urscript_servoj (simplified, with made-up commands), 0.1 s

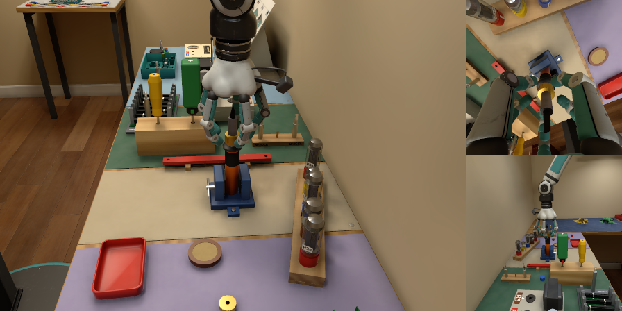R joints 17 51 96 0 33 167, 589 -159 155, 0 0 -100, -100 8 0, 48, tips 0 -33 147, 31 -10 147, 19 26 146, -18 26 146, -30 -10 147. Torso joints 869. Base. Camera 450 -775 506, 19 82 -54, 98 -22 2
servoj([0.2948, 0.8963, 1.6746, 0.0067, 0.5712, 2.9173])
rq_move(177)
set_thumb([0.000, -0.033, 0.147])
set_index([0.031, -0.010, 0.147])
set_middle([0.019, 0.026, 0.146])
set_ring([-0.018, 0.026, 0.146])
set_little([-0.030, -0.010, 0.147])
set_torso([0.869])
set_base([0.000, 0.000, 0.0000])

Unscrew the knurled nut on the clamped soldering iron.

servoj([0.3008, 0.9058, 1.6633, 0.0065, 0.5731, 2.9098])
rq_move(187)
set_thumb([0.000, -0.027, 0.146])
set_index([0.026, -0.008, 0.147])
set_middle([0.017, 0.023, 0.146])
set_ring([-0.016, 0.023, 0.146])
set_little([-0.025, -0.008, 0.147])
